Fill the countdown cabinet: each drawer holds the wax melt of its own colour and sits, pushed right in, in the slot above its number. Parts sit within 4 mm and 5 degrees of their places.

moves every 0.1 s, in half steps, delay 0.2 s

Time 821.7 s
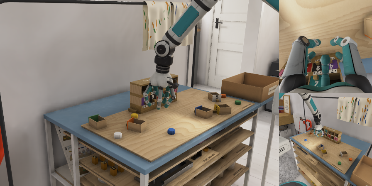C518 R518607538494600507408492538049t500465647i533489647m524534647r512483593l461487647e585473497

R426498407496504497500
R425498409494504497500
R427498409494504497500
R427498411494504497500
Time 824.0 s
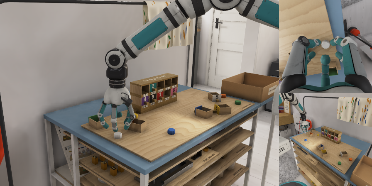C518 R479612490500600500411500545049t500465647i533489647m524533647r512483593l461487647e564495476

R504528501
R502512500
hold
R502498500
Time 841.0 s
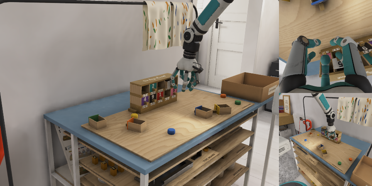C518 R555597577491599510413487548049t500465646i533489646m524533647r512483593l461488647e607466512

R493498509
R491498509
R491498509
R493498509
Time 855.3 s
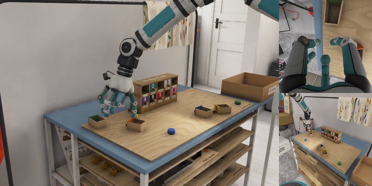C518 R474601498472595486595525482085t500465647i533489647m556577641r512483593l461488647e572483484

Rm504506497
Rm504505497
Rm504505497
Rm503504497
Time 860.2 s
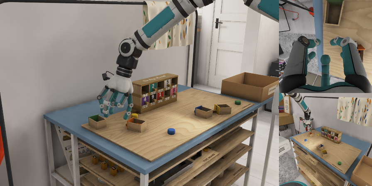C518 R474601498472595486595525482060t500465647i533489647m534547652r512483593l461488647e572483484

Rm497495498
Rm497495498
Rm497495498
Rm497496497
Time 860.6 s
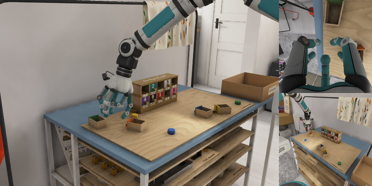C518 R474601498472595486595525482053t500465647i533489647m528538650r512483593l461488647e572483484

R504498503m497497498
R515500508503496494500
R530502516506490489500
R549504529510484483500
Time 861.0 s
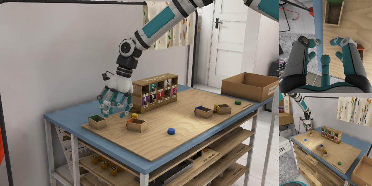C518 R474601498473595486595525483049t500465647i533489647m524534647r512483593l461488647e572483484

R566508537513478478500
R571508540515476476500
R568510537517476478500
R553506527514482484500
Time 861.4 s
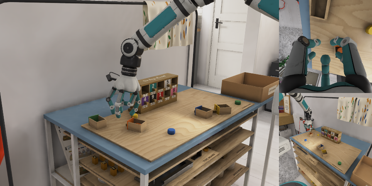C518 R486603505488599491599512497049t500465647i533489647m524533647r512483593l461488647e573482485

R538504519510488487500
R521502509505494493500
R508500503
hold
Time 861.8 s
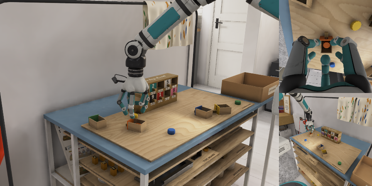C518 R496605510500600500599500510049t500465647i533489647m524533647r512483593l461488647e574481486

hold
R487506508495500493500
R474518517492500485500
R471532520489500478500
R476538517485500476500
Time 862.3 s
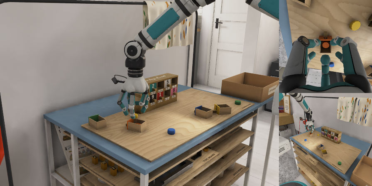C518 R494606512504600498599497510049t500465647i533489647m524533647r512483593l461488647e570488488

R487536510487500480500
R495530505490500485500
R500514502495500491500
R502504500
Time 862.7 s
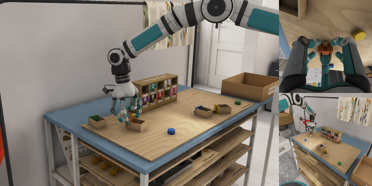C518 R490613514519598489598483511049t500465647i533489647m524533647r512483593l461488647e564505491

hold
hold
Rm494491500l509503501
hold
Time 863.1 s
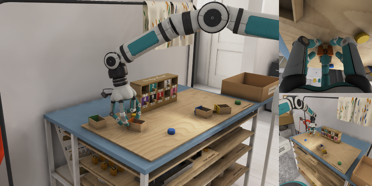C518 R489615514523597487597479512049t500465647i533489647m524533647r512483593l461488647e563511492

Rm494491500l510503500
Rm497495499l506502499
Rm496495499l508502498
Rm494493497l511504496
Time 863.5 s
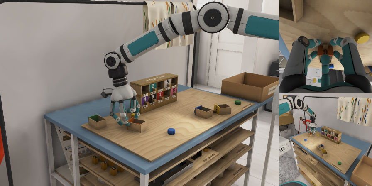C518 R489615514523597487597479512043t500465647i533489647m519526648r512483593l468490648e563511492

Rm492491496l514505495
Rm491489495l515507494
Rm489488494l515509493
Rm487488493l514511493
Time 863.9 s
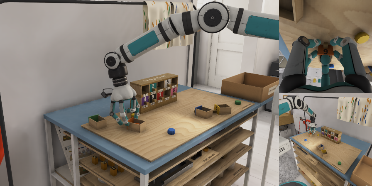C518 R489615514523597487597479512043t500465647i533489647m519525648r512483593l472489647e563511492

hold
hold
R504476501
R506454501500496500500
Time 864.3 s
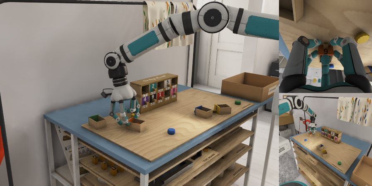C518 R489615514523597487597479512042t500465647i533489647m519525648r512483593l472490647e563511492

R513436508500486500500
R524436515498472500500
R539456527498452500500
R551484537500438498500
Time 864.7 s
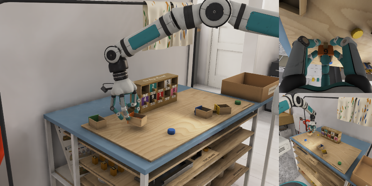C518 R491606516523597489596479519042t500465647i533489647m520525648r512483593l472490647e565502491

R557496540500432498500
R557498540500430498500
R557498540500428498500
R557498540500428498500
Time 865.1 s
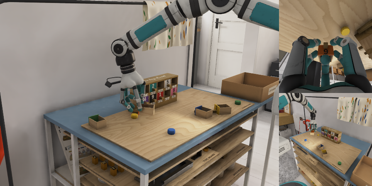C518 R500602522527596498581479555042t500465647i533489647m520525648r512483593l472490647e568494492

R559496540500430500500
R559496540500430500500
R559498540502430498500
R557498538502430498500
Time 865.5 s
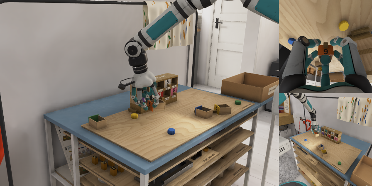C518 R514602533523596514535478591042t500465647i533489647m520525648r512483593l472490647e577481492

R557498540500430500500
R559496540500430500500
R561498541502430500500
R559498540502430500500
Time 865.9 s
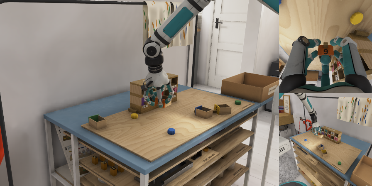C518 R524602541514596524490478597042t500465647i533489647m520525648r512483593l472490647e583474493

R559498542502430498500
R557498542502432500500
R553498538502438500500
R550496533502444500500
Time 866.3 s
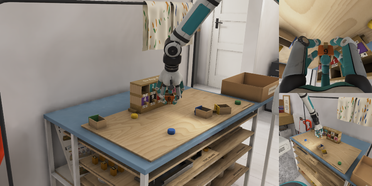C518 R536602550500596529442477578042t500465647i533489647m520525648r512483593l472490647e593466496

R544498530502450500500
R537498527502456500500
R531498522500462500500
R530498520500464500500
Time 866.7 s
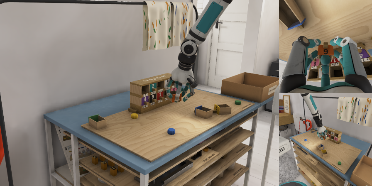C518 R546602558487595527415475546042t500465647i533489647m520525648r512483593l472490647e602462500

R527498524500466500500
R523500527500466500500
R516504530502466500500
R514504530502468500500
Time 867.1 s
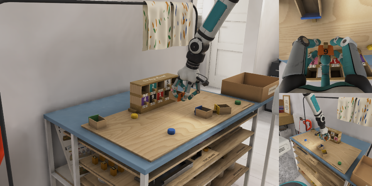C518 R552602563480595523406475522042t500465647i533489647m520525648r512483593l472490647e607461504

R504506531500476500500
R488508531500486500500
R485506520
hold
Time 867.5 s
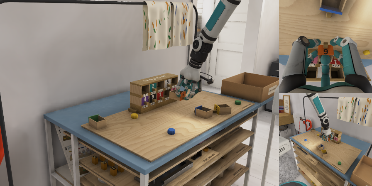C518 R554604570475595518403475500042t500465647i533489647m520525648r512483593l472490647e608463509

hold
hold
hold
hold
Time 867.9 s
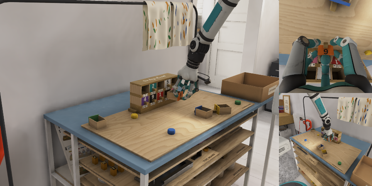C518 R552604572475595518403475498042t500465647i533489647m520525648r512483593l472490647e607465511

hold
R500500498
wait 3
R496498503498502500500
R491498509498504498500
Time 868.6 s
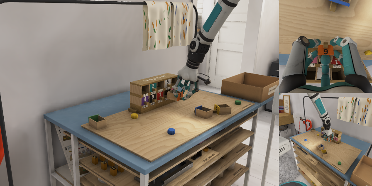C518 R552605572475595518403475498042t500465647i533489647m520525648r512483593l472490647e607465511

R490498511
R493498509
R499498510
R503498508
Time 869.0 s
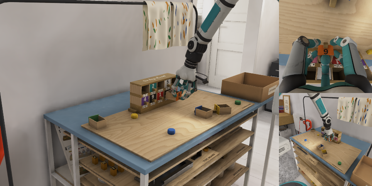C518 R550605574477596517403476500042t500465647i533489647m520525648r512483593l472490647e606467512

R501498506500504500500
R496498503500506500500
R488498502500510500500
R483498504502514502500
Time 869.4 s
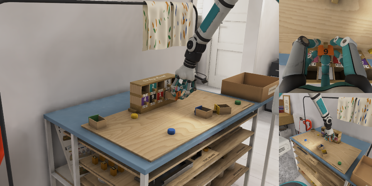C518 R549605575477596518403476502042t500465647i533489647m521524648r512483593l472491647e605468512

R481500506502514502500
R483500508504512503500
R482500512503508504500
R482500514503504504500
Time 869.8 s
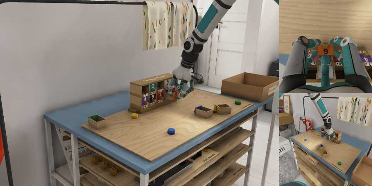C518 R546605577478595521404476510042t500465647i533489647m520524648r512483593l472491647e603469512

R484502514505502505500
R488502513505500505500
R495498507
hold
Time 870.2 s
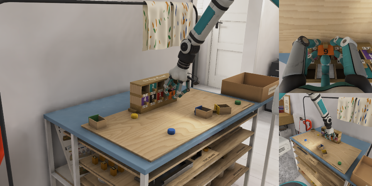C518 R542606579476594524405473513042t500465647i533489647m520524648r512483593l472490647e602471513

Rm494498498l502501499
Rm491497497r500501501l503502498
Rm501506499l491498499
Rm504507499r499501502
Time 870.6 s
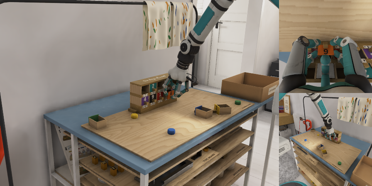C518 R541606580475594525405471512043t500465647i533489647m520524648r512483593l471490647e601471513

Rm506506499l493498498
Rm507505500l494498500
Rm503501501l498499501
Rr499500500
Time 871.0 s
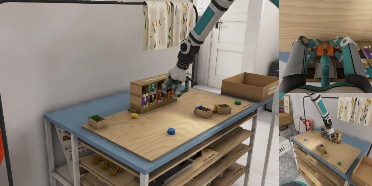C518 R541606580475593525405471512046t500465647i533489647m522530646r512483594l463488646e601471513

Rr500500499l501500501
hold
Rr501499499
Rr501499500
Rm500499500r502499500
Rr501500501
hold
R502498498500502500500r499501500
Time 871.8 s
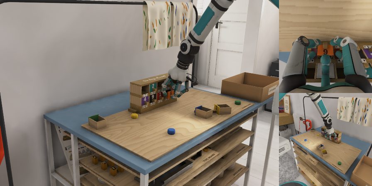C518 R541606580475594525405471512049t500465647i533489647m525531647r514482593l461487647e601471513

R514502486494506497500r498501500
R530506474489512492500
R547510480484518488500m499501500
R555516493478522487500
R550516505479520489500m499502499r501500500
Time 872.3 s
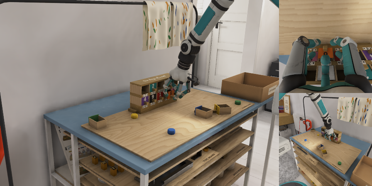C518 R544607578479595522405474518048t500465647i533489647m525531647r512483593l461487647e602470513

R537512511485514492500l500500499
R517506510491508495500
R503502508
R495498507
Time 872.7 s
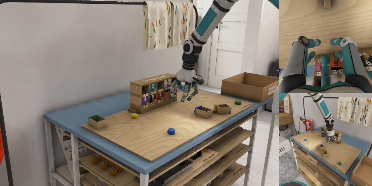C518 R555610578489599510407487534048t500465647i533489647m524532647r512483593l462487647e603473517

R493498507
R493498507
R493500507
R493498509
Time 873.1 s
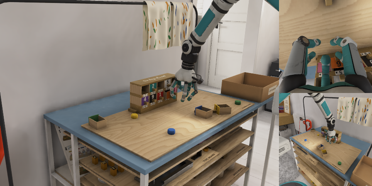C518 R554610580490599509407487535048t500465647i533489647m524533646r513483593l462487646e603475518

R493498509m500502501
R493498509
R493498509m500501500
R493498507m500499499
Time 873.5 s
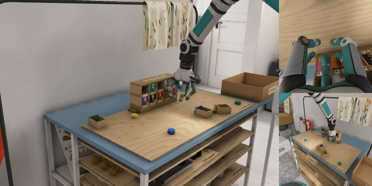C518 R552610582490599509407487535049t500465647i533489647m524533647r513483593l462487646e602476519

R496498503
R498498502
Rm499501501
Rm499503501
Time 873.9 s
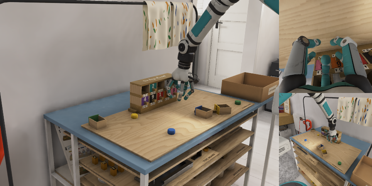C518 R550610583490599509407487535048t500465647i533489647m524532646r513483593l462487646e601477519

Rm498504502
R502496498m498506501
R512490487m498507501
R520482472500506500500
R513482445498520498500m500501500
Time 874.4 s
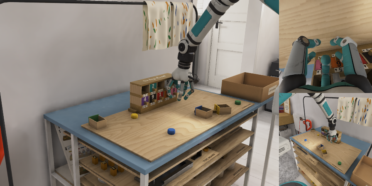C518 R551610582490599510407487535050t500465647i533489647m523536647r513483593l462487646e602476519

R498484423498536498500m501497499
R482492407496550497500m502496499
R473496400494560497500
R468498395494566497500
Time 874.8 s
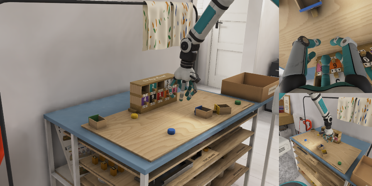C518 R551607567494599510419489557050t500465647i533489647m523535647r513483593l462487646e601469510

R468498393494566497500m500499500
R468498391494566499500
R468498391494568501500
R468498391494568501500
